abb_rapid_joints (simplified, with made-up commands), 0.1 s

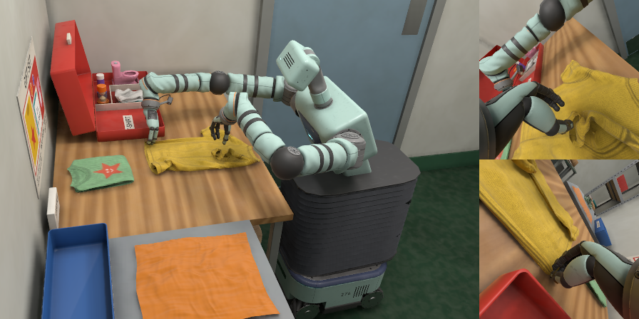R joints 113 45 -62 44 140 -90 -44, 764 -127 797, 19 0 -98, 1 100 0, 0, tips 13 36 103, 18 47 105, 3 47 104. L joints 122 57 -67 111 117 -74 37, 534 -12 852, 0 1 -100, -37 93 1, 28, tips 13 -19 104, 18 -60 105, 3 -60 105. Torso joints 30. Base. Camera 917 1317 1671, -27 -79 -55, -96 28 7
T_ROB_R: MoveAbsJ [112.9,45.2,-61.9,44.3,139.7,-90.2,-44.4], v10, fine, tool0;
T_ROB_R: g_MoveTo 0.0;
T_ROB_R: Set_thumb [12.7,36.1,102.5];
T_ROB_R: Set_index [18.0,46.8,104.9];
T_ROB_R: Set_middle [3.4,46.5,103.5];
T_ROB_L: MoveAbsJ [121.6,57.4,-66.8,110.8,116.7,-74.1,36.5], v10, fine, tool0;
T_ROB_L: g_MoveTo 28.3;
T_ROB_L: Set_thumb [12.6,-19.0,104.4];
T_ROB_L: Set_index [17.7,-59.8,105.1];
T_ROB_L: Set_middle [3.3,-60.0,105.2];
Set_torso [30.3];
Set_base [0.0,0.0,0.0];

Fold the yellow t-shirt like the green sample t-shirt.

T_ROB_R: MoveAbsJ [112.9,45.1,-61.9,44.2,139.7,-90.2,-44.4], v10, fine, tool0;
T_ROB_R: Set_thumb [13.6,43.9,99.5];
T_ROB_R: Set_index [17.2,39.0,101.9];
T_ROB_R: Set_middle [3.5,45.2,102.9];
T_ROB_L: MoveAbsJ [123.3,60.0,-68.3,113.4,114.2,-73.5,43.6], v150, fine, tool0;
T_ROB_L: g_MoveTo 32.4;
T_ROB_L: Set_thumb [12.7,-17.2,104.4];
T_ROB_L: Set_index [17.7,-61.5,105.1];
T_ROB_L: Set_middle [3.3,-61.7,105.2];
Set_base [0.0,-0.1,0.0];
